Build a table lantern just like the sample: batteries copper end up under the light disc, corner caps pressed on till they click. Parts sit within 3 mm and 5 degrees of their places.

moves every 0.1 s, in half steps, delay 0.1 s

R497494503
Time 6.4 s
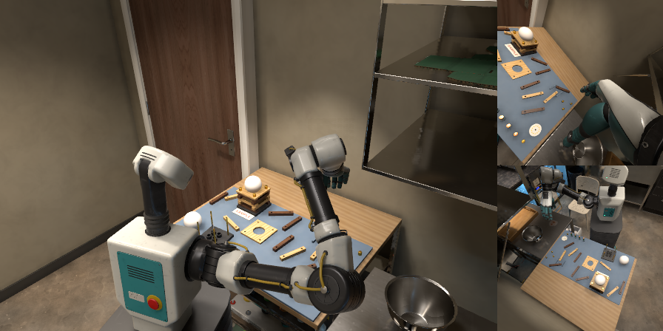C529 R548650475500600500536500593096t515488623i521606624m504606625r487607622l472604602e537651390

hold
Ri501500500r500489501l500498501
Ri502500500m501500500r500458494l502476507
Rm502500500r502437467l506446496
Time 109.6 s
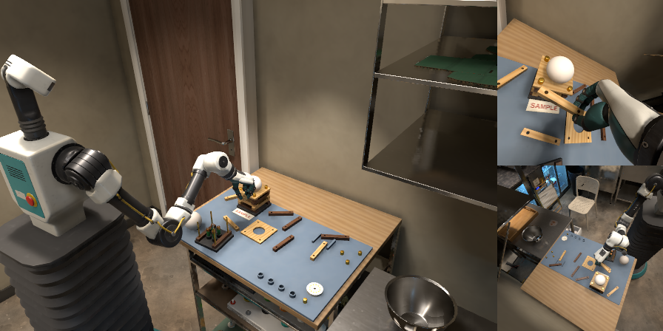C529 R483707566501600502587499550012t514533625i524559625m506560626r490543556l478541551e417696498

R478488530500476500500
R488492512500488500500
hold
hold
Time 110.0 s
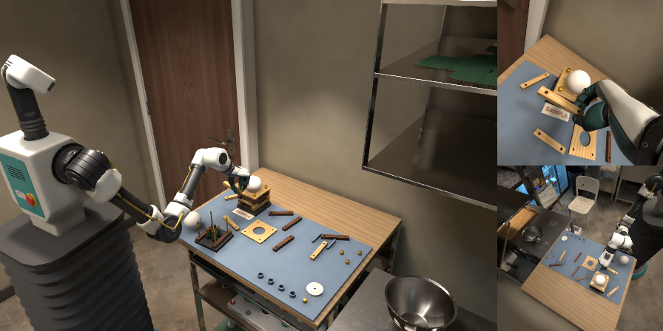C529 R479705574500600502575499566012t514533625i524559625m506560626r490543556l478541551e416696503

hold
hold
B500501499
B500505491
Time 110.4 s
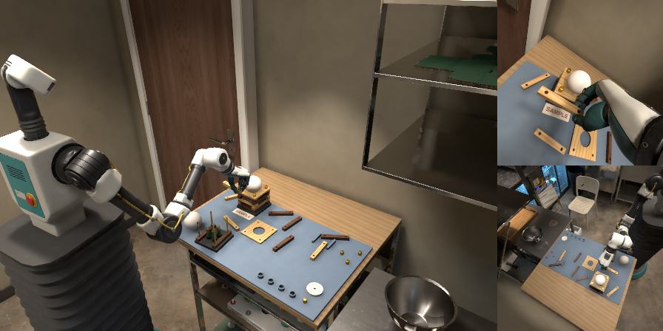C529 R478705573500600502575499566012t514533625i524559625m506560626r490543556l478541551e416696502

B500513476
B501523459
B501531445
B501537435
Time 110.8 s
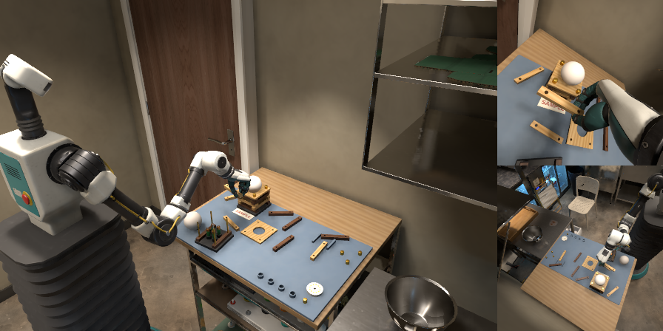C529 R478705562500600502582499558012t514533625i524559625m506560626r490543556l478541551e408696499

B502539431
B502538433
B501533441
R505502498 B501526452
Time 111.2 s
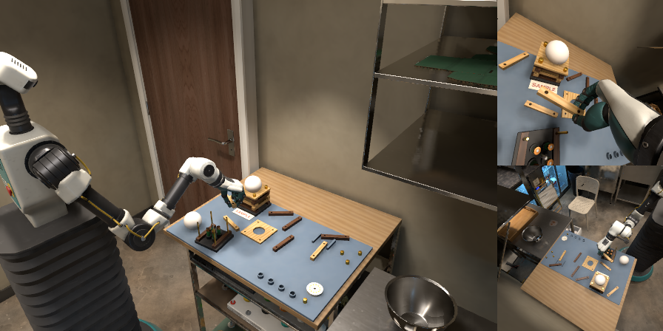C529 R473705546501600502590498543012t514533625i524559625m506560626r490543556l478541551e396696495

B501518467
B500509484
hold
hold
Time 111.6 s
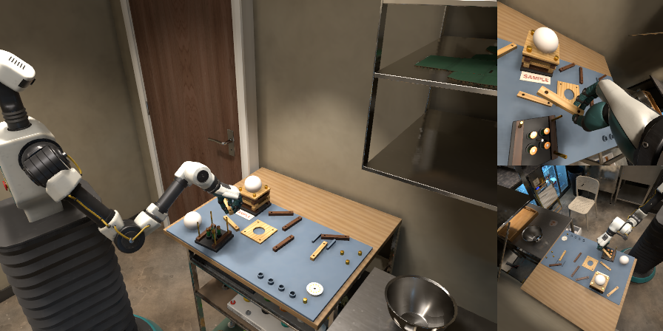C529 R472705538501600502594499535012t514533625i524559625m506560626r490543556l478541551e389696492

hold
hold
hold
hold
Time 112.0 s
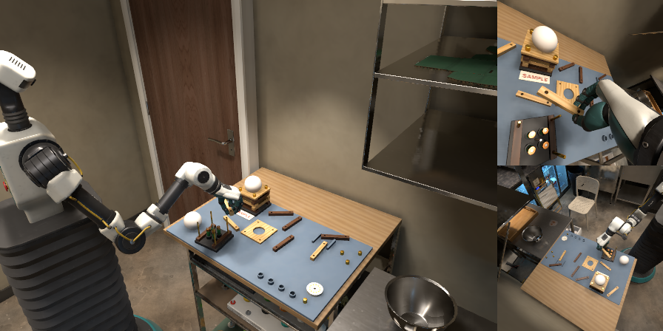C529 R472705537501600502593499536012t514533625i524559625m506560626r490543556l478541551e388696493

hold
hold
hold
R495496502500492500500
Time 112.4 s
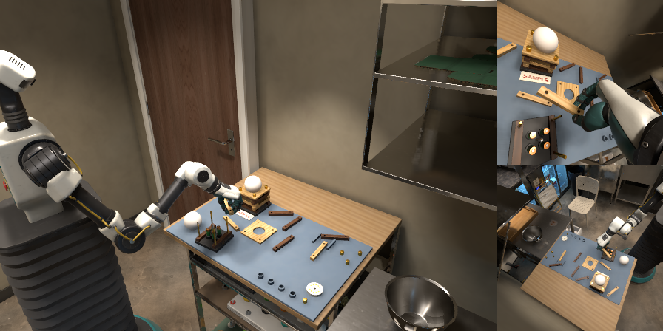C529 R472705537501600502593499536012t514533625i524559625m506560626r490543556l478541551e388696493

R491494505500480500500
R488492508500466500500
R485492509501456498500
R483492508503448499500
